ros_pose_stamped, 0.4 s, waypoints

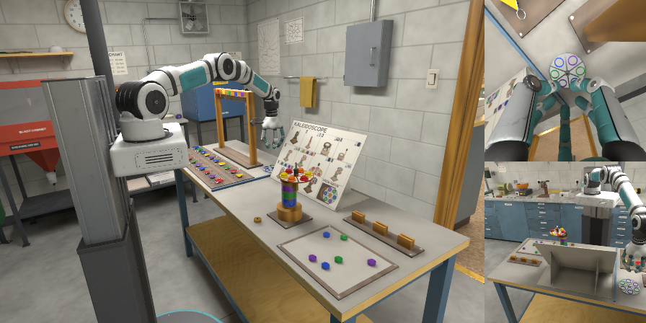R 627 454 131, -1 -1 -100, 96 27 -1, 36, tips 0 -26 146, 25 -8 147, 15 21 147, -16 21 146, -24 -8 147. Base. Camera 121 -896 535, 23 92 -32, 96 -26 -6
pose: {position: {x: 0.6273, y: 0.4541, z: 0.1306}, orientation: {x: 0.606, y: 0.796, z: -0.006, w: 0.001}}
gripper: {position: 0.0360}
thumb: {thumb_x: 0.0000, thumb_y: -0.0263, thumb_z: 0.1462}
index: {index_x: 0.0248, index_y: -0.0081, index_z: 0.1467}
middle: {middle_x: 0.0153, middle_y: 0.0208, middle_z: 0.1466}
ring: {ring_x: -0.0155, ring_y: 0.0208, ring_z: 0.1463}
little: {little_x: -0.0244, little_y: -0.0081, little_z: 0.1468}
base: {forward: 0.0000, left: 0.0000, turn_left: 0.000}

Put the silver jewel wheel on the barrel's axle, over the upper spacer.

pose: {position: {x: 0.6317, y: 0.4601, z: 0.0845}, orientation: {x: 0.588, y: 0.809, z: -0.002, w: 0.000}}
gripper: {position: 0.0362}
thumb: {thumb_x: 0.0000, thumb_y: -0.0264, thumb_z: 0.1462}
index: {index_x: 0.0248, index_y: -0.0082, index_z: 0.1467}
middle: {middle_x: 0.0154, middle_y: 0.0208, middle_z: 0.1466}
ring: {ring_x: -0.0157, ring_y: 0.0209, ring_z: 0.1463}
little: {little_x: -0.0245, little_y: -0.0081, little_z: 0.1468}
base: {forward: -0.0001, left: 0.0000, turn_left: 0.000}
